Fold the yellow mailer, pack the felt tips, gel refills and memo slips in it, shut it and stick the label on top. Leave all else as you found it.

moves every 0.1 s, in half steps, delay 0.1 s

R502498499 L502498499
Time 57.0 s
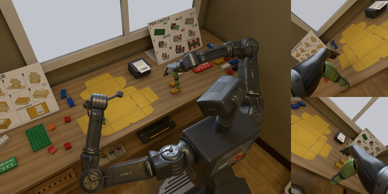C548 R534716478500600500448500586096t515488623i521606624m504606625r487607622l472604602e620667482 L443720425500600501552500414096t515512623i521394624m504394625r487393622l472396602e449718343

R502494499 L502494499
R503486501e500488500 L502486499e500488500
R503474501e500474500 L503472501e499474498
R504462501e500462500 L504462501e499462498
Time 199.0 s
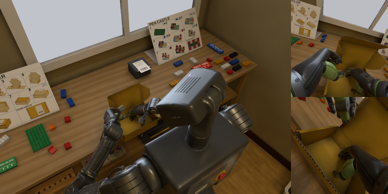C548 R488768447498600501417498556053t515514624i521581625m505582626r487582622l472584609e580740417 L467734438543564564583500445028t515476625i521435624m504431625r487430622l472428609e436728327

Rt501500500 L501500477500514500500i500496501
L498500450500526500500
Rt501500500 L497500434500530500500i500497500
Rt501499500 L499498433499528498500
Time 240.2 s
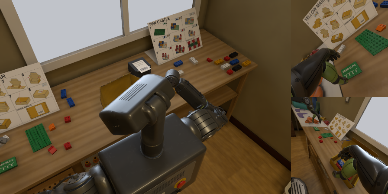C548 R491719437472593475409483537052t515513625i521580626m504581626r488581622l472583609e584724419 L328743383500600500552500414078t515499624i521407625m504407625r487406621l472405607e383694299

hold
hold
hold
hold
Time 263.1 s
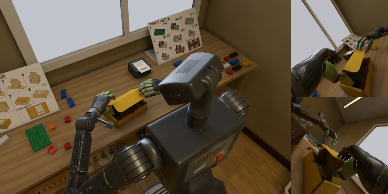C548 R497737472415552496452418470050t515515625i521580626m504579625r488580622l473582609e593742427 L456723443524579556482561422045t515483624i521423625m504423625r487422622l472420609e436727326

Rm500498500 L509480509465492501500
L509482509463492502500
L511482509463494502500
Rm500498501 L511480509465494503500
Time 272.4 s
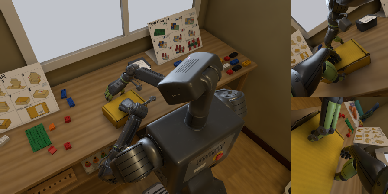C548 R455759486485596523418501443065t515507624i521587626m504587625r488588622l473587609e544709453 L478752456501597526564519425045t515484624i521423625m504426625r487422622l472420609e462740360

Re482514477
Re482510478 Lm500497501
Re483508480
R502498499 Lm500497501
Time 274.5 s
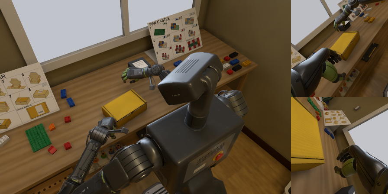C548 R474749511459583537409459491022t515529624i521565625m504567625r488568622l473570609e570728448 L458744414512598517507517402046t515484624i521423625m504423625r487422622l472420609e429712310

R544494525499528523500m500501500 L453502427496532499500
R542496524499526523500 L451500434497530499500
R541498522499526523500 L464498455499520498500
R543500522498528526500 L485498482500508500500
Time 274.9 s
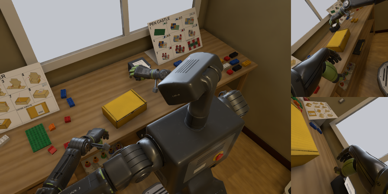C548 R483747517453575546418443509025t515527624i521567625m504567625r488568622l473570609e577734442 L448745398516598511483514402046t515484624i521423625m504423625r487422622l472420609e423683297

R543502522498528526500
R543504522500528525500
R543506522501528527500
R540508520499528528500
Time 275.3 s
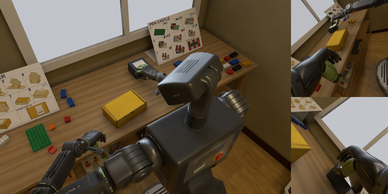C548 R492747522450566555434429525026t515527624i521567625m504567625r488568622l473570609e580739434 L446745396516598511479514403046t515484624i521423625m504423625r487422622l472420609e423679296

R539510521498528526500
R536514520498530526500e534496508
R537518522498530526500e538490519
R537518522500528525500e522492516
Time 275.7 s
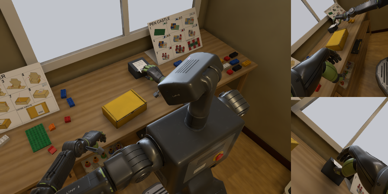C548 R499749527450557565456418537026t515527624i521567625m504567625r488568622l473570609e585741432 L446745396516598511480514403046t515484624i521423625m504423625r487422622l472420609e423679296

R523510513502520518500e506498504
R510502505501508508500e498500501
Re497500499
hold
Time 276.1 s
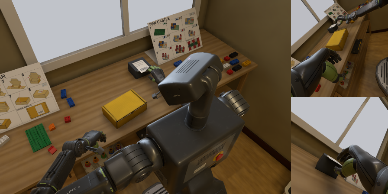C548 R504752530453551572473414543026t515527624i521567625m504567625r488568622l473570609e588740434 L446745396516598511480514403046t515484624i521423625m504423625r487422622l472420609e423679296

hold
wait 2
R502500499 L503496497
hold
hold
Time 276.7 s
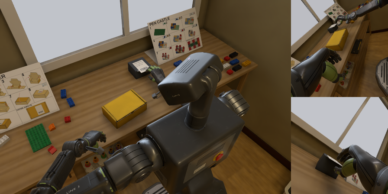C548 R504752530453551572472414543026t515527624i521567625m504567625r488568622l473570609e588739434 L446745395516598511480514403046t515484624i521423625m504423625r487422622l472420609e423679296

hold
R488500521500502500500
R473504540
R474502542
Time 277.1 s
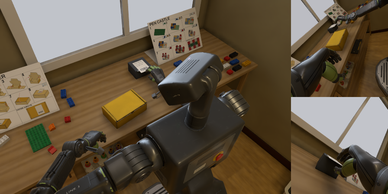C548 R503753532453551573473414543026t515527624i521567625m504567625r488568622l473570609e586739435 L446744395516598511479514403046t515484624i521423625m504423625r487422622l472420609e423678296

R483500531
R487498523
R488496521
R494496513 L504498499
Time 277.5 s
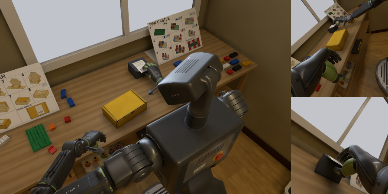C548 R498753540454551573473414543026t515527624i521567625m504567625r488568622l473570609e580733443 L446745395516598511479514403046t515484624i521423625m504423625r487422622l472420609e423678296

R499498504
hold
Rt500506500i500496500m500495500r500494500l500495500
hold
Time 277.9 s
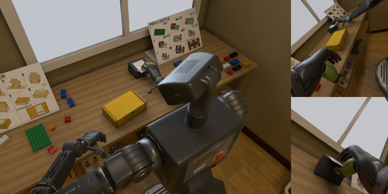C548 R497753542454551573473414543025t515527625i521567625m504567625r488568622l473570609e579732445 L446745395516598511479514403046t515484624i521423625m504423625r487422622l472420609e423678296

Ri500495500m500495500r500494500l500495500
Rt500505500i500495500m500495500r500494500l500495500
Rt500504500i500495500m500495500r500494500l500495500
Rt500504500i500495500m500495500r500494500l500495500
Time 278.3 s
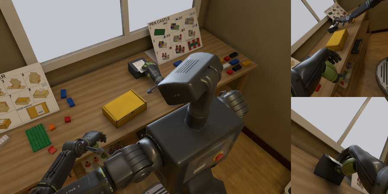C548 R497753542454551573473414543012t515534625i521561625m504560625r488560622l473562609e579732445 L446745395516598511479514403046t515484624i521423625m504423625r487422622l472420609e423678296

Rt500505500i500495500m500495500r500494499l500495500
Rt499505500i500495500m500495500r500494499l500495500
Rt499505500i500495500m500499500r500496500l500495500
Rt500504499i500499499m500498499r500499500l500495500
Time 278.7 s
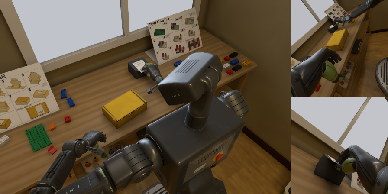C548 R497753541454551573473414543003t515537625i521556626m504556626r487553622l473556609e579732445 L446745395516598511479514403046t515484624i521423625m504423625r487422622l472420609e423678296

Rt502517493i499492496m500494497r501497499
Rt504531484i498484492m501490495r501494497
Rt506537478i498478489m501487493r501493497
Rt505534479m501487493r501492496
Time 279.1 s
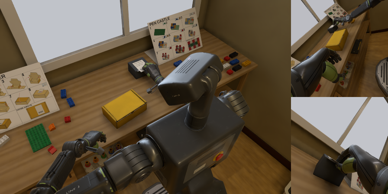C548 R497752542454550573473414542000t515543623i520554625m504555625r487553622l473552609e579732445 L446745395516598511480514403046t515484624i521423625m504423625r487422622l472420609e423678296

R504500499t505533480
R503480495
R504458492i498480490
R506440487m500490495
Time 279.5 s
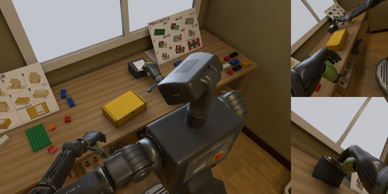C548 R497750541454551573472414543000t516544623i521554625m505553624r488551621l473552609e579732445 L446745396516598511480514403046t515484624i521423625m504423625r487422622l472420609e423678296

R508436487t503531481i498479489r501497499
R508440487501500502500
R511450488t503530483i498478489m501489494r500501501
R513454487e418508443
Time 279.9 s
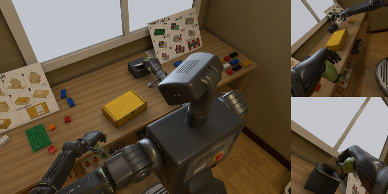C548 R498737539453551572473414543000t516546622i521554625m504554625r489547619l473552609e571739433 L446745395516598511479514403046t515484624i521423625m504423625r487422622l472420609e423678296

R516452486e443500462
R517454488e465498478
R511474494e484498491
Re496500499
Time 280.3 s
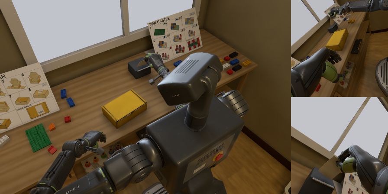C548 R501728536453551573473414543000t516546622i521555625m506554625r489547619l473552609e557740424 L446745395516598511479514403046t515484624i521423625m504423625r487422622l472420609e423678296

R502498499t503529483i498477488m499488493
hold
hold
R502498499e509500503
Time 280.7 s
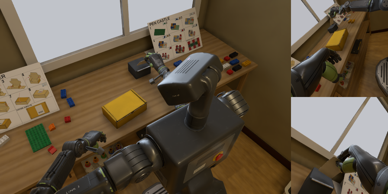C548 R501728536453551573473414543000t517546622i522554625m505554625r489547619l473552609e556740424 L446745395516598511479514403046t515484624i521423625m504423625r487422622l472420609e423678296

Re527504512
Re540506518
Re540504518
R502498499500500500500e535502518
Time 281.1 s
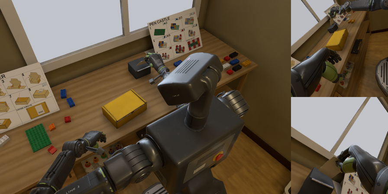C548 R501728536454551573473414543000t517546622i522554625m505554625r489547619l473552609e561741426 L446745395516598511480514403046t515484624i521423625m504423625r487422622l472420609e423678296

R502498499e530500515
Re528500514
Re525498513
Rt502528484i497477488e523498511
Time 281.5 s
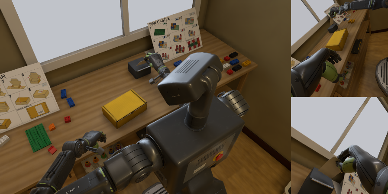C548 R500728536454551573473414543000t517546622i522554625m505554625r489547619l473552609e568741429 L446745395516598511480514403046t515484624i521423625m504423625r487422622l472420609e423678296

Re521498512
Re519498513
Re519496513
Re519496513
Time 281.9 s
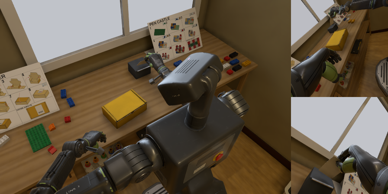C548 R500728536454551573473414543000t516546622i521554625m505554625r489547619l473552609e572740431 L446745395516598511480514403046t515484624i521423625m504423625r487422622l472420609e423678296

Re519494513
Re519494513
Re520494515
Re523492518
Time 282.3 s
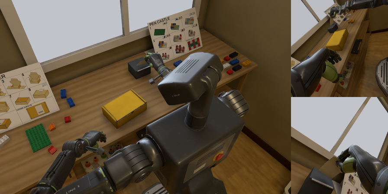C548 R500728536454551573473414543000t516546622i521554625m505554625r489547619l473552609e577739434 L446745395516598511479514403046t515484624i521423625m504423625r487422622l472420609e423678296

Re525490519
Re526488521
R501496497e528486522
R490494470501498502500e522498503
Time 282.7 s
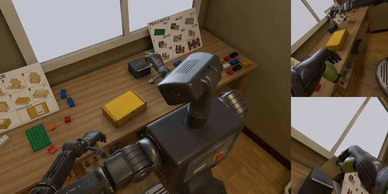C548 R501728536454551573473414543000t516546622i521554625m505554625r489547619l473552609e582737438 L446745395516598511480514403046t515484624i521423625m504423625r487422622l472420609e423678296

R478494434503496503500t502527485m500487493e513516475
R471494413505494503500e505526458
R470492409504494501500e499526454
R470494411504494501500e496524451
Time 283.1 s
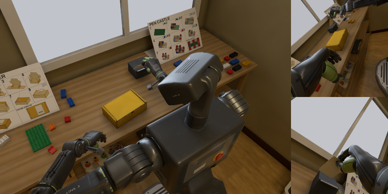C548 R495727522451548572472412540000t517545622i521554625m507554625r489547619l473552609e585739434 L446745395516598511479514403046t515484624i521423625m504423625r487422622l472420609e423678296

R470496411503494503500e494524449
R470496411503494503500e496520451
R472498410503494503500e497518453
R472500410503494503500t501527485i498476487m498486492e503512463
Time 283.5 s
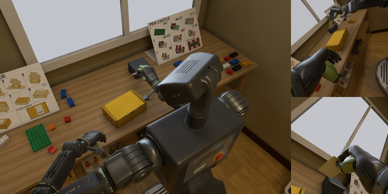C548 R488726503447546572472411536000t517545622i521554625m507554625r489547619l473552609e584744424 L446745395516598511479514403046t515484624i521423625m504423625r487422622l472420609e423678296

R470506411e508508480
R469508413503496503500e508504485
R469512413503494503500e503504484
R466516417501494504500e499502492
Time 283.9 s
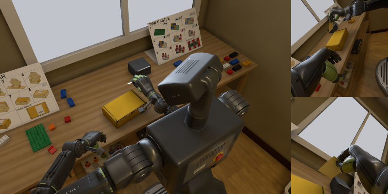C548 R481728483444543571473410533000t517545622i521554625m507554625r489547619l473552609e586746418 L446744395516598511479514403046t515484624i521423625m504423625r487422622l472420609e423678296

R466522418501494504500e494502496
R478516446e496500499
R492506477e498500501
hold
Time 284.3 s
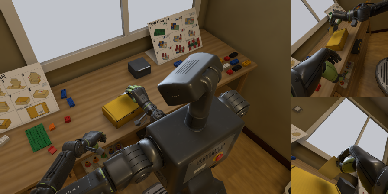C548 R475731469441541569474409532000t517545622i521554625m507554625r489547619l473552609e585747416 L446745395516598511480514403046t515484624i521423625m504423625r487422622l472420609e423679296

hold
hold
hold
R492508507506496492500 L504494543499512504500t500495500i500505500m500505500r500505500l500505500
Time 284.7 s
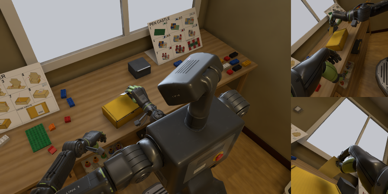C548 R475731469441541569473409532000t517545622i521554625m507554625r489547619l473552609e585747416 L446745395516598511479514403046t515484624i521423625m504423625r487422622l472420609e423679296

R483516512510494486500 L506490589498524507500
R486524509508496491500t501526486m498485491 L508486611497528509500l500504500e498642614
R501526502 L508486611497528509500t500496500i500502500m500501500e496592634
R510524492m499486492 L511484608499528509500t500499500m500501500
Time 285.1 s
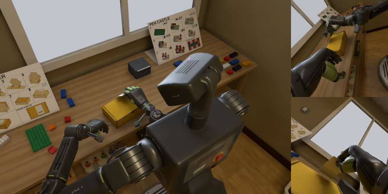C548 R473735470442542570467409526000t516545622i521554625m505553625r489547619l473552609e584746419 L447743413513599507463511408037t515479624i521428625m504427625r487427622l472425609e423701310

R516522484m501489493 L512484606499530511500t500496500i500503500m500502500
R517522482 L511484604499530511500t500501500i500501500m500501500
R516522484m502490494 L511484604499528511500i500499500
R513526487 L509486604499526509500m500499500
